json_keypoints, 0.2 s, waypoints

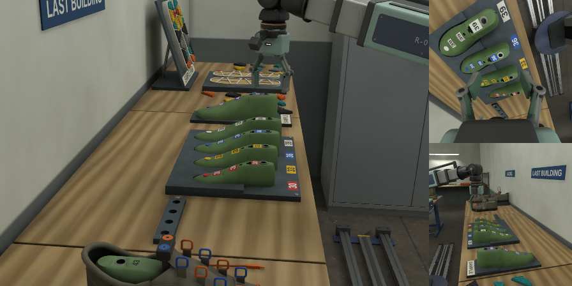R 524 -293 198, 0 0 -100, -91 42 0, 72. Camera 547 1041 517, 8 -94 -34, -100 -9 2
{"arm": {"points": [523.9, -293.6, 318.4, 565.8, -312.3, 198.4, 482.4, -273.8, 198.4]}}

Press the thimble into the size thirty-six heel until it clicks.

{"arm": {"points": [524.2, -295.0, 325.5, 577.2, -317.8, 205.3, 471.9, -269.2, 205.6]}}
